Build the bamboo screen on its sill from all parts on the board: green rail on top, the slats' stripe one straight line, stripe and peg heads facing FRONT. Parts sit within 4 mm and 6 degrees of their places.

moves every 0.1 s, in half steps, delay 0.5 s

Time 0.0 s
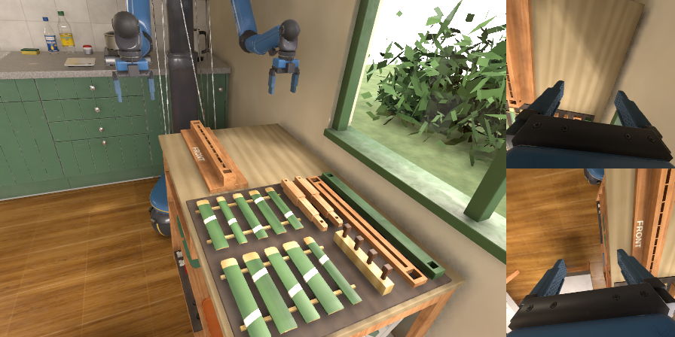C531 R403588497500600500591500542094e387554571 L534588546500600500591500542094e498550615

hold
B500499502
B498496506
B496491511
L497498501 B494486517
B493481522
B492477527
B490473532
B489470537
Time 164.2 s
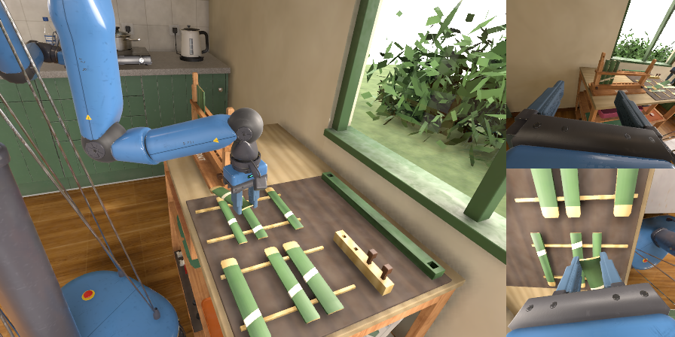C531 R501619398508600506416510446036e419579399 L340576571598514510510500400094e312566492

R521444549486482472500
R518442552486484472500
R515440558488484473500
R513440563488484473500
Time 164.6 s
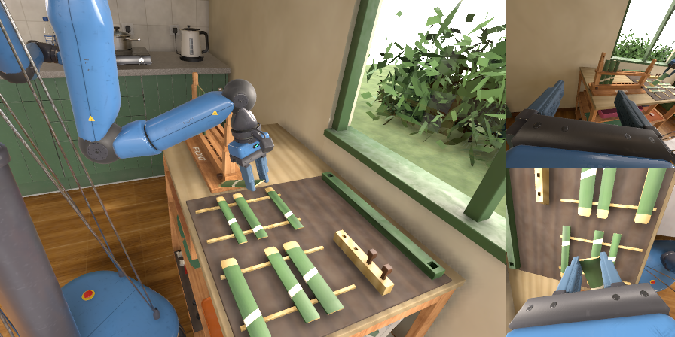C531 R508606407527596496428518434036e418579397 L340576571598514510510500400094e312566492

R511440569486484472500
R504440574487484470500
R497442580491484472500
R493444583493486473500
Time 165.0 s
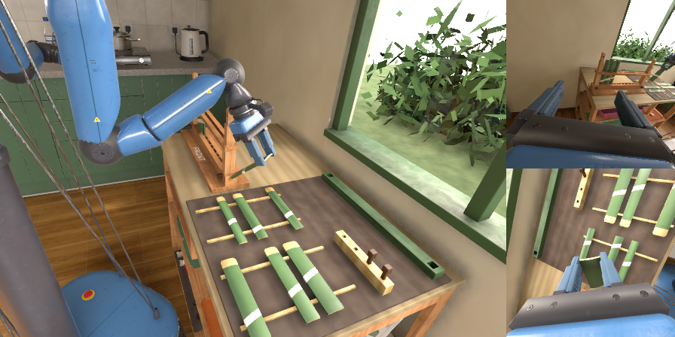C531 R513594418548587491442524422036e419579396 L340576571598514510510500400094e312566492

R485448586493488473500
R477450589493488473500
R469454587496488476500
R464460589497488479500
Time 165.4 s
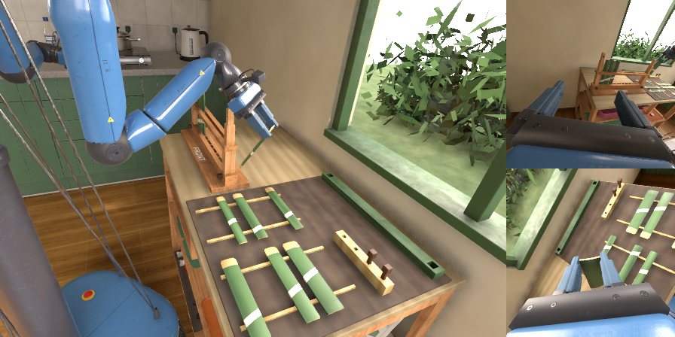C531 R515580434567573489458527413036e423579396 L340576571598514510510500400094e312566492

R458464587497488479500
R453466584498488481500
R447470583499488484500
R443474582498488486500
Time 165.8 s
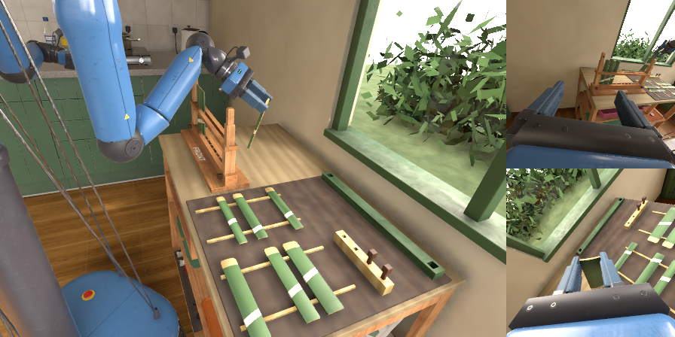C531 R511568453582556493472529408036e427579401 L340576571598514510510500400094e312566492

R439478580497486488500
R438480579497486488500
R434482578496484489500
R432486577493480492500
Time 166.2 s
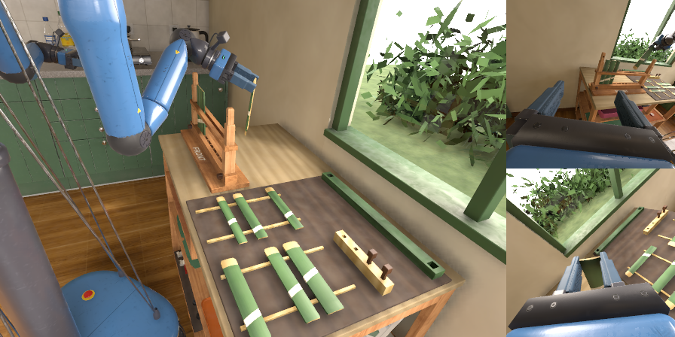C531 R502560472591542499485530406036e429579409 L340576571598514510510500400094e312566492

R432492577489478495500
R433498575486476496500
R439502571484472497500
R445506567482470501500
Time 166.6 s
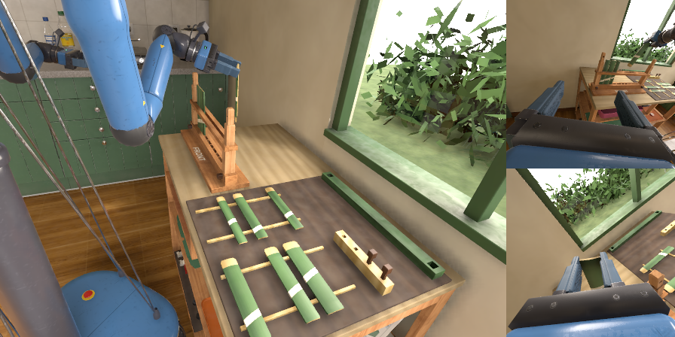C531 R488554491594532507498528404036e427577418 L340576571598514510510500400094e312566492

R455510556482472501500
R466508546485476500500
R478508529488482501500
R488504517493488501500
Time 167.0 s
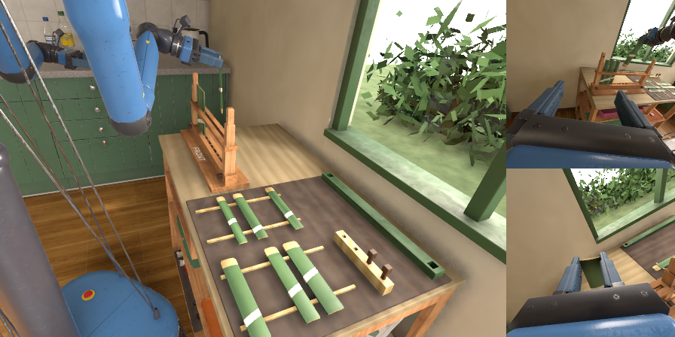C531 R473553508594529520514520403036e423575426 L340576571598514510510500400094e312566492

R495502506
hold
hold
hold
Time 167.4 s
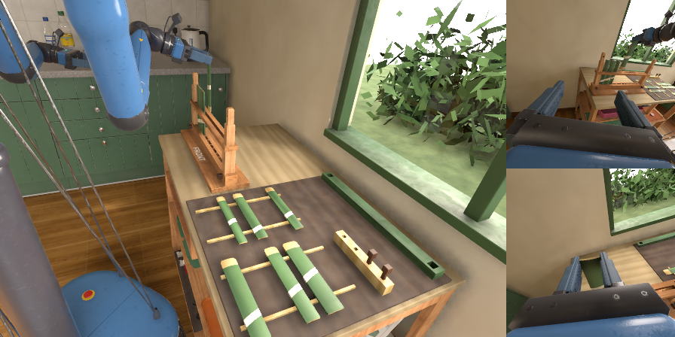C531 R463554521588532535534507406036e421573431 L340576571598514510510500400094e312566492

hold
R500504500
R500510500
R500516500
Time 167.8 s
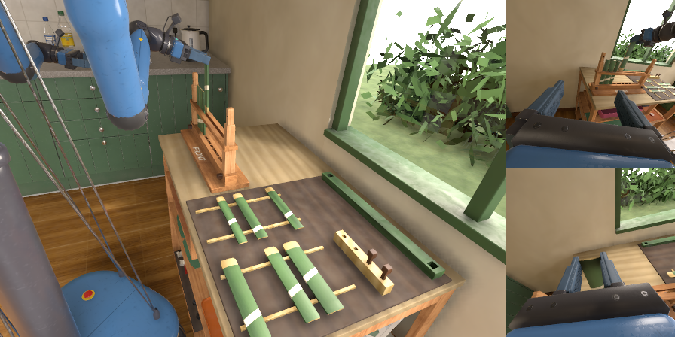C531 R461555523586534538539505408036e421573431 L340576571598514510510500400094e312566492

R500524500
R500534500
R499544502
R499558502499500502500
R498566504
R499568502
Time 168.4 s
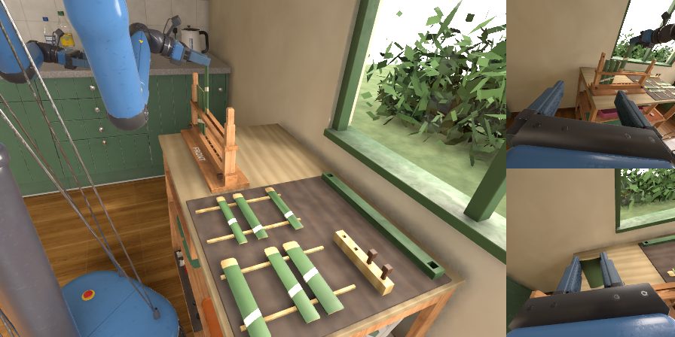C531 R461557523586534538539505408036e421574430 L340576571598514510510500400094e312566492

R499564502
R499550502
R499538502
R500530500
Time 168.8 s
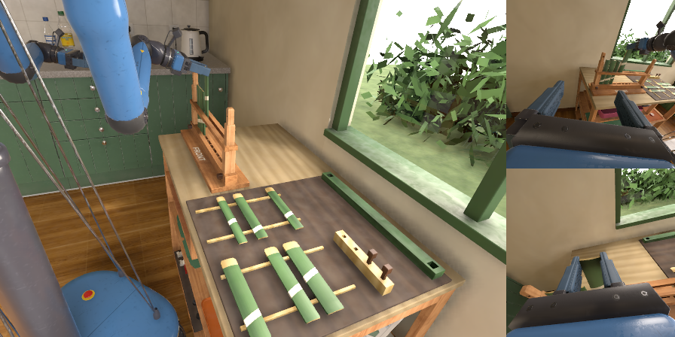C531 R461567524586534538539505408036e421575427 L340576571598514510510500400094e312566492

R500526500
R499524502
R498524499
R500518500
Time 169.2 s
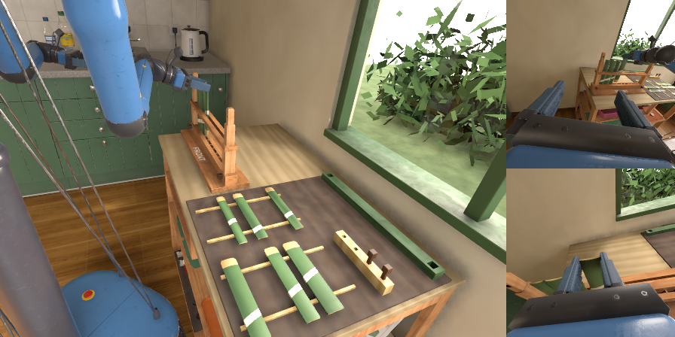C531 R461581524586534538539505408036e422576424 L340576571598514510510500400094e312566492

R500512500
R500506500
hold
hold
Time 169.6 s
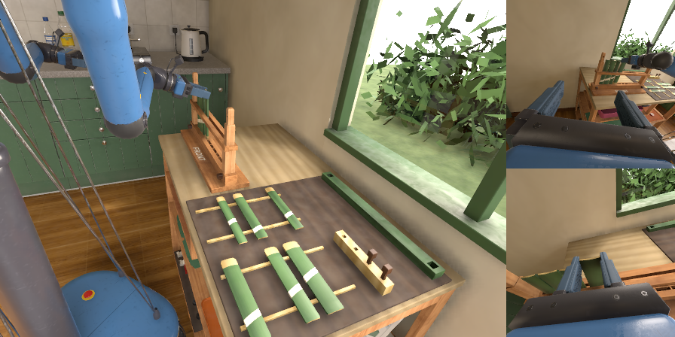C531 R461588525586534538539505408036e422576424 L340576571598514510510500400094e312566492

R501500498500500500510
R501500498500500500504
hold
hold
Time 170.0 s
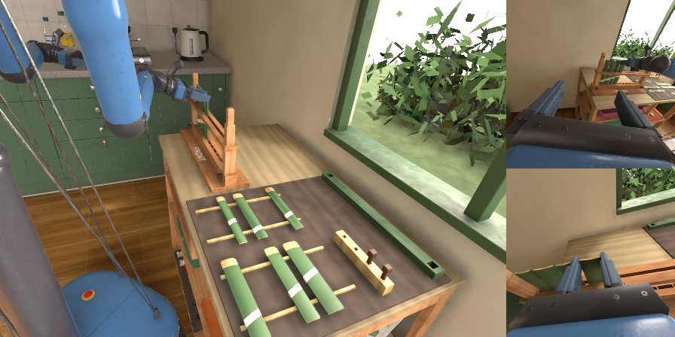C531 R460591525586534538539505408036e422576423 L340576571598514510510500400094e312566492

hold
hold
hold
hold
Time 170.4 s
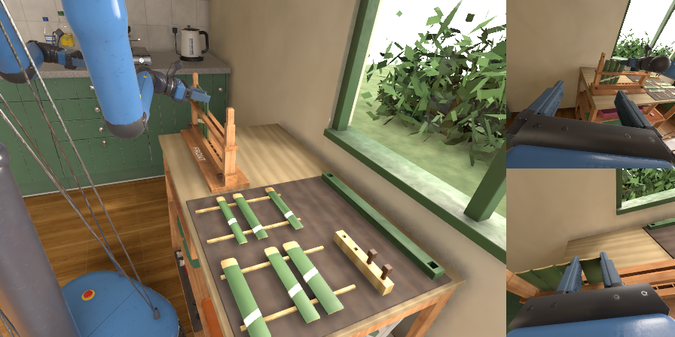C531 R460591525586534538539505408041e422576423 L340576571598514510510500400094e312566492

hold
hold
R495500498
R489498495
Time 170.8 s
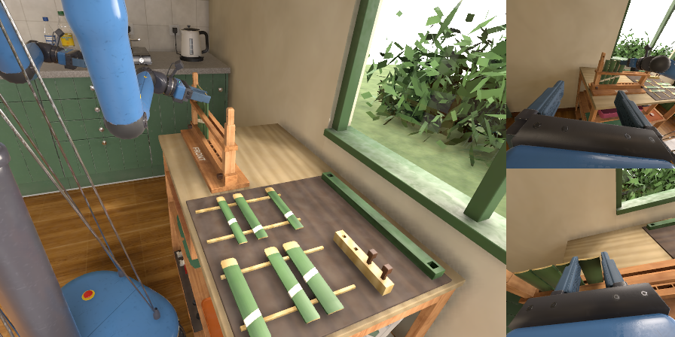C531 R461591524586534538539505408040e422576423 L340576571598514510510500400094e312566492

R484492486501502503500
R482486472
R488476453499506506500
R499468434499510511500
R514460421503512512500
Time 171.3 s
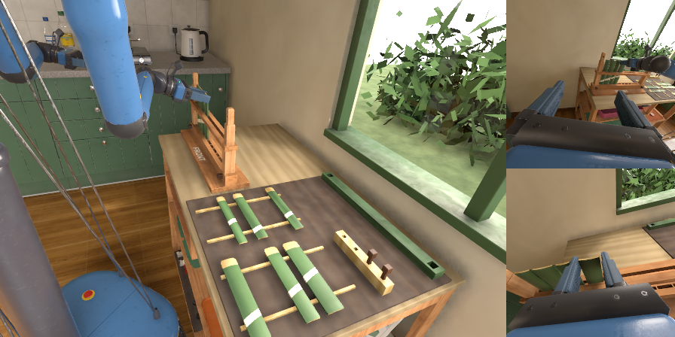C531 R460591524586534538539505408040e422576423 L340576571598514510510500400094e312566492

R525456410503514512500
R535458408503516512500
R544460408502518510500
R549464408502520510500
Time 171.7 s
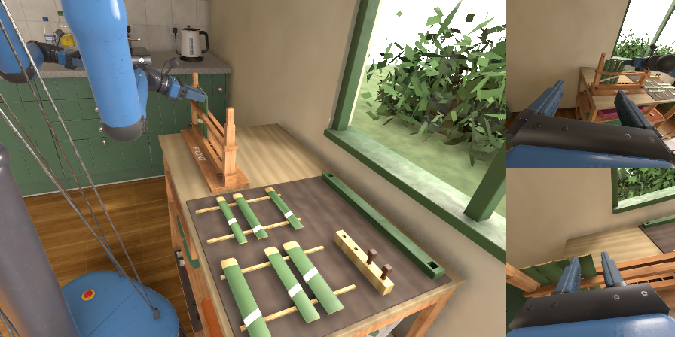C531 R457587518586536536537506407040e422577419 L340576572599514510510500400094e312566492

R552468410503524508500
R557472409504526506500
R559476408504526506500
R559482408501528507500
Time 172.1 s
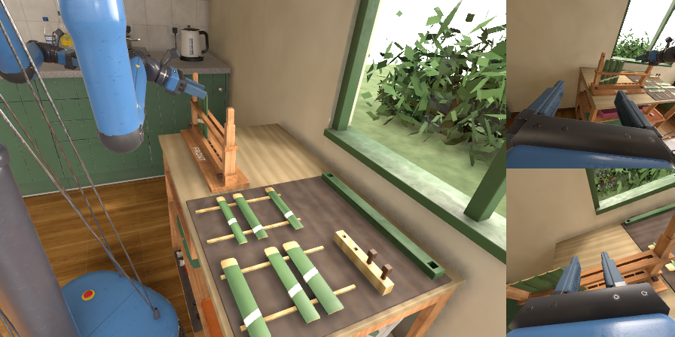C531 R462578499585544529527511404040e424579408 L340576571599514510510500400094e312566492

R562486407501530507500
R562494407501532507500
R559500408501532507500
R560508407500534509500
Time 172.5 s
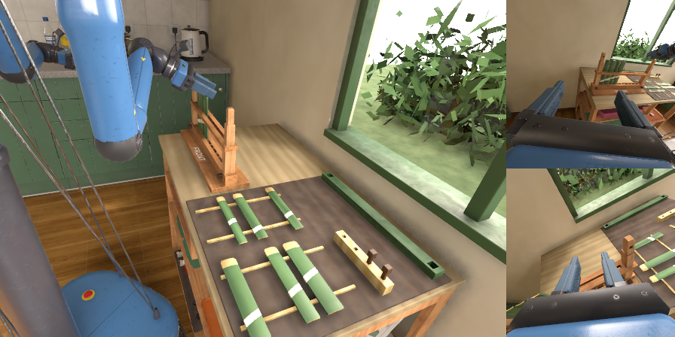C531 R473571479585549516510515402040e426579399 L340576571599514510510500400094e312566492

R560514407499534511500
R557522409500534513500
R556528411500534513500
R555536413500532515500
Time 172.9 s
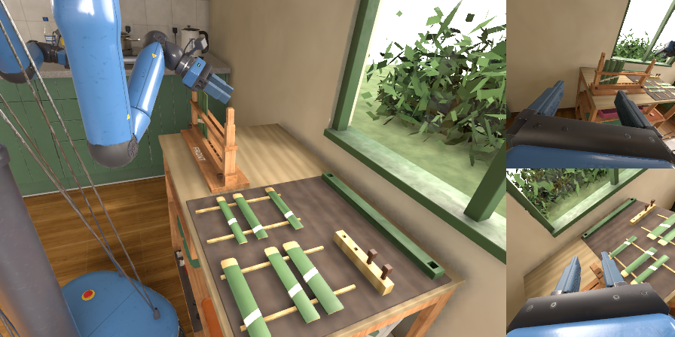C531 R486568459584555499488517402040e425579394 L340576571599514510510500400094e312566492

R554542415501532516513
R553546417503530517500
R551548418505526518500
R550552419508526517500
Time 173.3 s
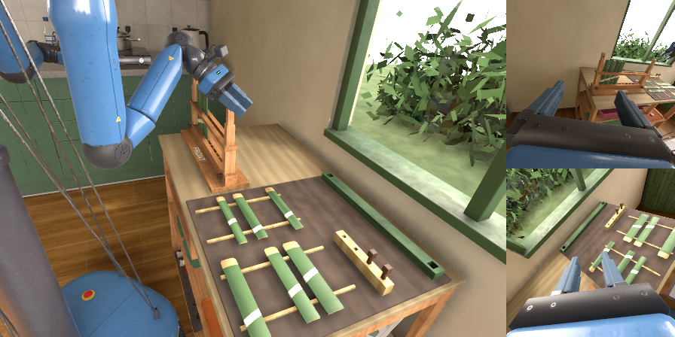C531 R499571439576562479462515409040e422579393 L340576571599514510510500400094e312566492

R549556421508524517500
R546556422510522518500
R546556424510520516500
R546558424511520514500
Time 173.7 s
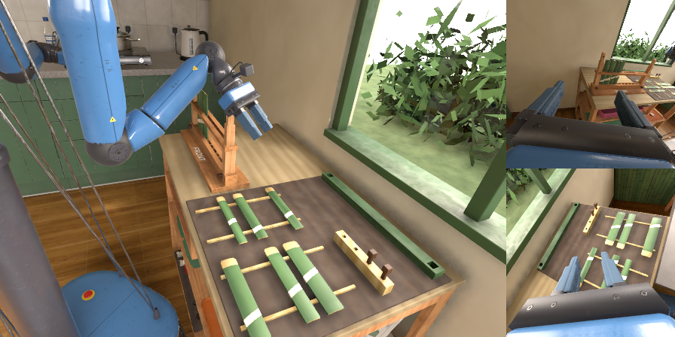C531 R511581420560571464441510420040e423579396 L340576571599514510510500400094e312566492

R544560423513518515500
R542558422514516513500
R543558421515516511500
R541558420515516511500
